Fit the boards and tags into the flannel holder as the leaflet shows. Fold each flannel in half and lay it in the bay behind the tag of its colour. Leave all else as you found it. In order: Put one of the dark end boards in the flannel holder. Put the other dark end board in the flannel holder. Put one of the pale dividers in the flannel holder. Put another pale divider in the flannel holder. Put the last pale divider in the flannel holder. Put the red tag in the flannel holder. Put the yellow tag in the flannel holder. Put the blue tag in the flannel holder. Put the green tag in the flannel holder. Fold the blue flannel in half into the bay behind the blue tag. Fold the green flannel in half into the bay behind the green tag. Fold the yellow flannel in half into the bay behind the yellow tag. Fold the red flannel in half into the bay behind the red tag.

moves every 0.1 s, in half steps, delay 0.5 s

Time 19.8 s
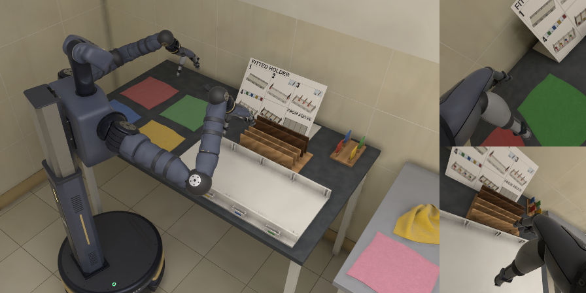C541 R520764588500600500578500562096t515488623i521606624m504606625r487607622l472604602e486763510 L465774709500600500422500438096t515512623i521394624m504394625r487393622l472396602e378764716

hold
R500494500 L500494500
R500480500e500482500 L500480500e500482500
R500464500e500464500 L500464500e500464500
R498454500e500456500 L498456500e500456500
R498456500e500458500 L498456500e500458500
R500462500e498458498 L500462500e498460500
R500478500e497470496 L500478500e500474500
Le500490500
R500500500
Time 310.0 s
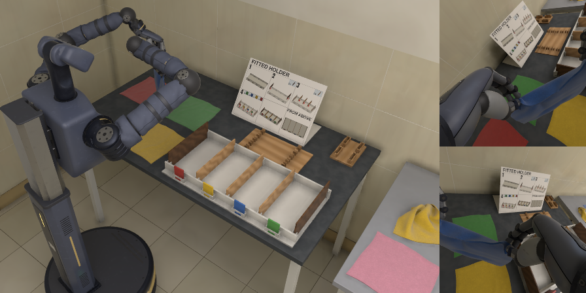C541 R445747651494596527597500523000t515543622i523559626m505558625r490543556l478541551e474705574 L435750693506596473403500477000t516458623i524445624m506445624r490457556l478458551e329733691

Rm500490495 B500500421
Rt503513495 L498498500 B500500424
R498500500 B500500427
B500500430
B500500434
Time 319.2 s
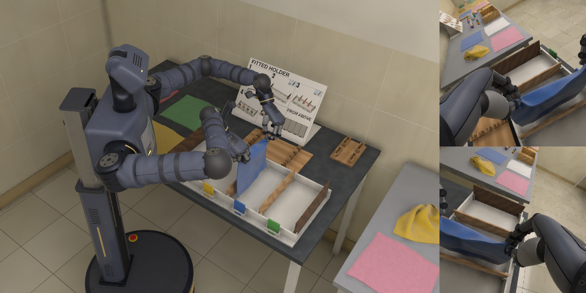C541 R525776556518596521575500434000t514543622i523558626m507558626r490543556l478541551e501716484 L553777588482596479425500566000t517458623i524444625m506446623r490457556l478458551e487744669

R498506504 L498506502
R497512506 L496514503
R497514506 L496516503
R498514504 L498516504
R502516498 L498516504500498500500
R509516491 L500516502
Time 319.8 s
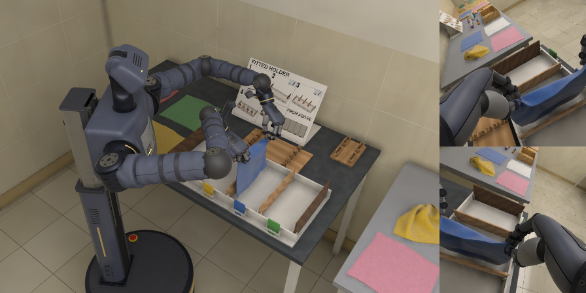C541 R525776556518596521575500434000t514543622i523558626m507558626r490543556l478541551e501717484 L553777588482596479425500566000t517458623i524444625m506446623r490457556l478458551e487744669

R514516488 L504516497
R516516488500498500500 L511518491
R518516488 L515518490
R518518488 L516516488
R518520486500498500500 L516518488500498500500
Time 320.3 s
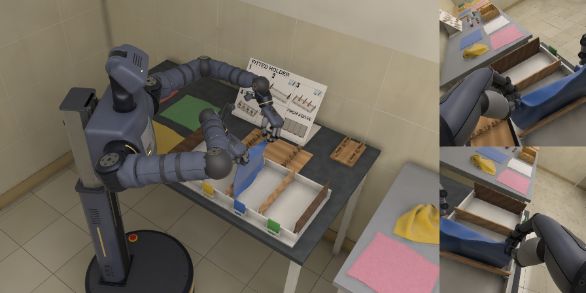C541 R525780557518596521575500434000t514543622i523558626m507558626r490543556l478541551e502719485 L552782589482596479424500565000t517458623i524444625m506446623r490457556l478458551e486746670

R518522486 L518522488
R518522484 L518524486500498500500
R520524484500498500500 L518526486
R520524486 L518526486500498500500
R518522486500498500500 L518526486
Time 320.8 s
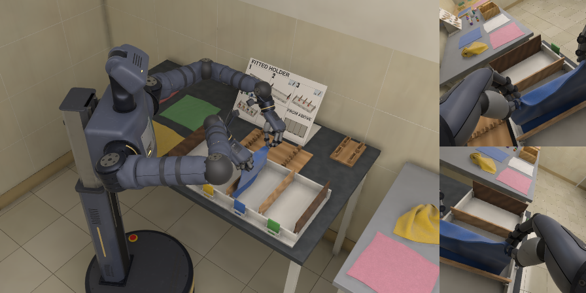C541 R529785554518596521576500435000t514543622i523558626m507558626r490543556l478541551e502721482 L555786587482596479424500565000t517458623i524444625m506446623r490457556l478458551e488748667

R518522484 L518524486500498500500
R520522484 L520524486500496498500
R520522486500498500500 L520524484
R518522486 L518526486500498500500
R518522486500498500500 L518524488e514502484
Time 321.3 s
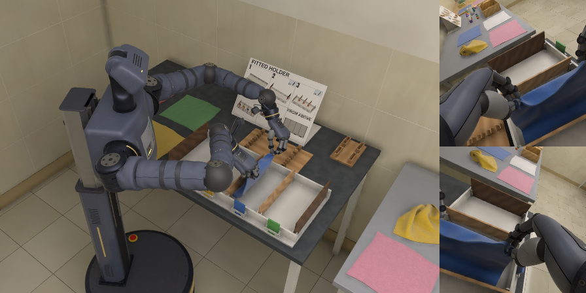C541 R535792549517596521577500437000t514543622i523558626m507558626r490543556l478541551e502725478 L561794583482596478423500564000t517458623i524444625m506446623r490457556l478458551e493751662

R516520488 L518522488500498500500e514502484
R513516490 L515518490
R511512491500498498500i499488495 L511516491
R509512491 L509512493500498498500
R507508493 L507510495
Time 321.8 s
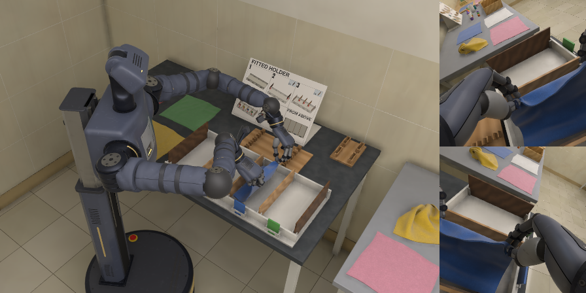C541 R540798545517596521578500438000t514543622i523558626m507558626r490543556l478541551e501729474 L566801579482596478422500562000t517458623i524444625m506446623r490457556l478458551e496754657

R504504497
Ri497490496
hold
hold
hold
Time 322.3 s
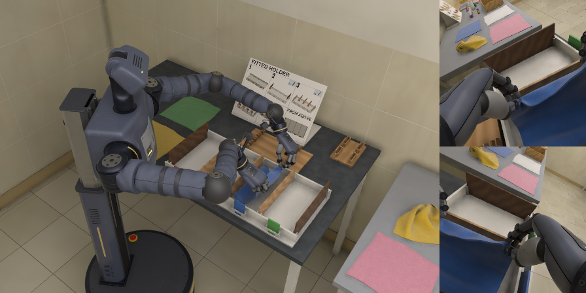C541 R544802542517596522579500439000t515543622i525557625m507559626r490543556l478541551e501731472 L570805576483596478421500561000t517458623i524444625m506446623r490457556l478458551e499756654

Rt502514494i498490496
hold
hold
R496506501502500502500 L498506500502500502500
R494514503 L496512501
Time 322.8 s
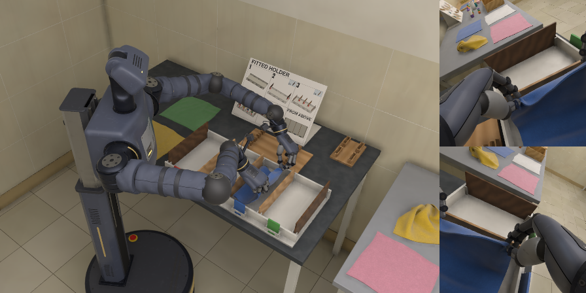C541 R544803542517596522579500439000t515544622i524557625m506550622r490543556l478541551e501731472 L570806576483596478421500561000t517458623i524444625m506446623r490457556l478458551e499756654

R494518503501500504500 L494514503502500502500
R493518505503500504500 L493516505504500502500
R489516509505500505500 L493516507503500504500
R487516510505500507500 L491514507503500504500
R484514512505500507500 L487512508503500504500
R480514514505502507500 L484512512505502507500
R480514516505502507500 L482512514505502507500
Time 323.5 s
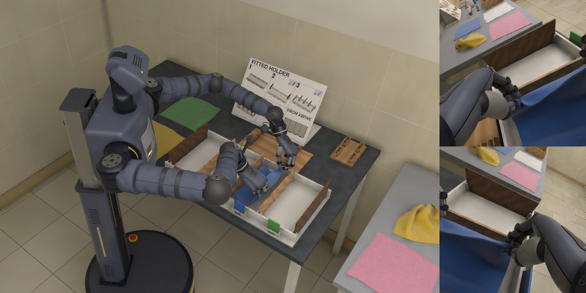C541 R543806543515596523579502439000t515544622i524556625m506550622r490543556l478541551e501734473 L569808577482596479421498561000t517458623i524444625m506446623r490457556l478458551e498757653

R482516516505502507500 L482512512505502507500
R482516512505502507500 L485514510505502507500
R485516510503502506500 L487514510505502507500
R487518510503502504500 L487516510505502507500
R489520509503500504500 L487516508505502507500
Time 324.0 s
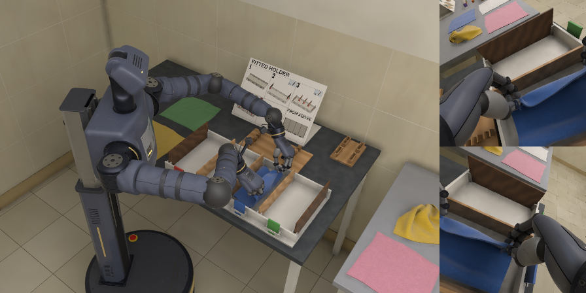C541 R538810547509596528578510439000t515544622i524556625m506550622r490543556l478541551e502737474 L566812580477596483422491561000t517458623i524444624m506446623r490457556l478458551e497757655

R489520509505500505500 L489516509505502507500
R487520508505502505500 L489516507503502504500
R487520508503502504500 L489518507503502504500
R489520509503502504500 L489516509505502507500
R489518509503502504500 L491514507
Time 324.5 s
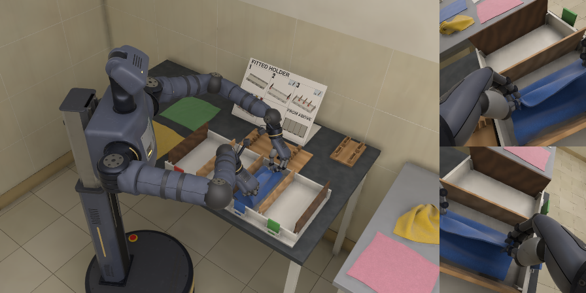C541 R534815550505595531576517438000t515544622i524556625m506550622r490543556l478541551e502741475 L561816583470595489423484562000t517458623i524444624m506446623r490457556l478458551e497758655

R491516507503500504500 L491514505503500504500
R491512505503500504500 L493512505
R494510503 L496508503502502502500
hold
hold
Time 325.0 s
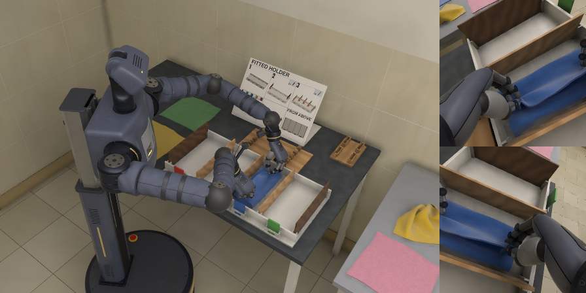C541 R531820553501594535575522437000t515544622i524556625m506550622r490543556l478541551e502744476 L558821585466594493425477563000t517458623i524445624m506446623r490457556l478458551e497759655

hold
Rt502512495i498491497m500499499r500500501l500500501 Lt500486495i498507498m500505498r500500501l500500501
Rt501501499i499499499m500505501r500498503 Lt499497498i499500499m500498500r500500503l501501503
Rt500489502i499506500m500512503r500499505l501498505 Lt498510501i500493501m500491502r500502508l501502507
Rt500484502i499509500m500514503r500499505l501498507 Lt498514502i500490501m500489502r500501506l500502504
